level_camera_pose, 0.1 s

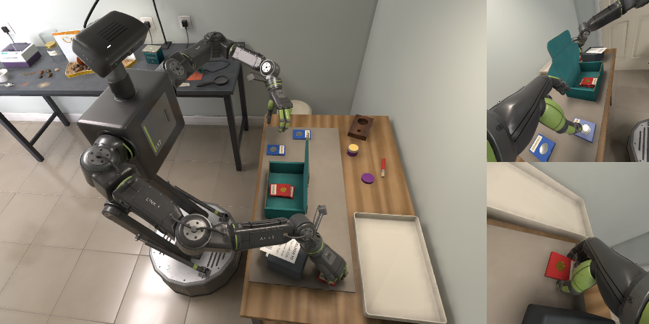R 184 942 326, -1 100 -1, 81 0 -58, 35, tips 15 13 124, 15 82 125, 6 44 72, -10 40 64, -22 39 58. L 55 805 864, -17 91 -38, -52 24 82, 76, tips 15 -1 125, 24 -92 126, 6 -92 125, -10 -40 66, -21 -39 60. Base. Camera 1764, -7 76 64, 100 9 0
R546736331499600499581500442035t500500500i500500500m500500500r500500500l500500500 L514701466483591462448524582076t500500500i500500500m500500500r500500500l500500500 B500500500

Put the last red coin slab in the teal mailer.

R546735332498600499581501442019t501517498i502480498m500500497r500500497l501500498 Ll501500500
